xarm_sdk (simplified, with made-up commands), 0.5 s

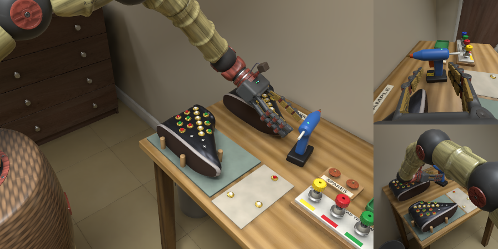R 849 -80 110, 35 -82 -46, -92 -39 0, 72. Camera 226 -577 694, 38 68 -63, 88 -48 0
arm.set_servo_cartesian([848.8, -80.1, 110.2, -179.8, -62.8, -67.3])
arm.set_gripper_position(466)

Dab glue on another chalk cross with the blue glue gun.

arm.set_servo_cartesian([852.0, -96.6, 100.5, -179.1, -62.5, -66.9])
